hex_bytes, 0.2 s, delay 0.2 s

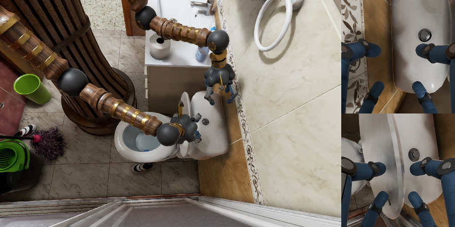R 185 833 277, 46 80 38, 66 -2 -75, 64, tips 0 -42 178, 41 0 178, 0 41 178, -41 0 178. L 323 757 416, 31 89 -34, -74 0 -67, 88, tips 0 54 179, 53 0 179, 0 -53 179, -54 0 179. Camera 1666, 10 92 38, 99 -10 0

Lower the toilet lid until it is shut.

800800800800800800BEB8008437E779A8007D98007997D886B8007D97FC7FB7F78008008008D1800800800800800800800800800800800800
